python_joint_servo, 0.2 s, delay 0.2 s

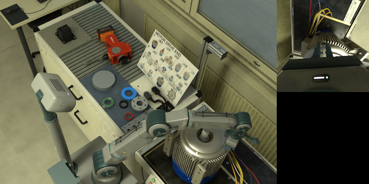R joints 26 35 -16 60 9 86 31, 553 -334 350, 0 0 -100, -94 -34 0, 16. Torso joints 597. Base. Camera -273 -620 1798, 38 45 -81, 78 -63 2
arm.servo_j([0.448, 0.604, -0.273, 1.051, 0.152, 1.503, 0.536])
arm.gripper.move(0.016)
torso.move(0.597)
base.move(0.000, 0.000, 0.000)

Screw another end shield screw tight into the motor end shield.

arm.servo_j([0.543, 0.591, -0.094, 1.054, 0.045, 1.496, -0.334])
